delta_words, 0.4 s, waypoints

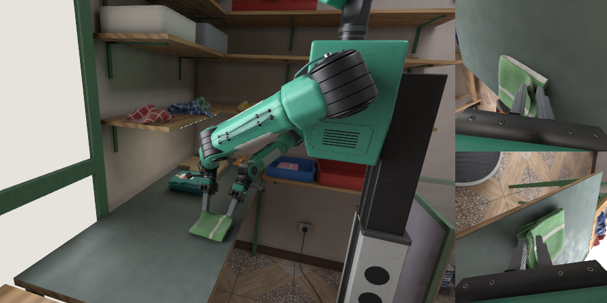R 40 547 938, -34 74 -58, -21 -66 -72, 17. L -66 540 963, -2 78 -63, 22 62 76, 18. Base. Camera 1387, 1 28 96, 100 -5 0

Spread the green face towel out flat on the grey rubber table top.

R right 7 up 17 away 22 tipaway 5 tipright 1 open 8 L right 3 up 18 away 10 tipaway 13 tipright 4 open 9 B500500500
